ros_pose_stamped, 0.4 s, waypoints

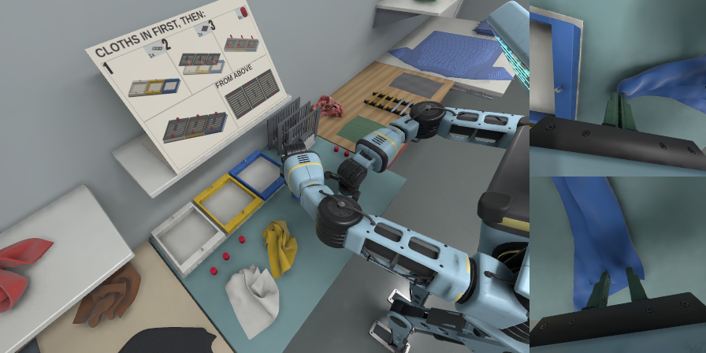R 466 76 19, -1 -1 -100, 23 -97 1, 30. L 641 151 50, -1 0 -100, -100 -2 1, 2. Base. Camera 282 596 821, 50 -42 -76, -71 -69 -9
right_pose: {position: {x: 0.4658, y: 0.0760, z: 0.0190}, orientation: {x: 0.993, y: 0.118, z: -0.003, w: 0.004}}
right_gripper: {position: 0.0300}
left_pose: {position: {x: 0.6409, y: 0.1506, z: 0.0499}, orientation: {x: 0.713, y: -0.701, z: -0.006, w: 0.003}}
left_gripper: {position: 0.0024}
base: {forward: 0.0000, left: 0.0000, turn_left: 0.000}

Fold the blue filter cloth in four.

right_pose: {position: {x: 0.4672, y: 0.0724, z: 0.0190}, orientation: {x: 0.994, y: 0.113, z: -0.003, w: 0.004}}
right_gripper: {position: 0.0221}
left_pose: {position: {x: 0.6410, y: 0.1506, z: 0.0499}, orientation: {x: 0.712, y: -0.702, z: -0.009, w: -0.002}}
left_gripper: {position: 0.0005}
base: {forward: 0.0000, left: 0.0001, turn_left: 0.000}
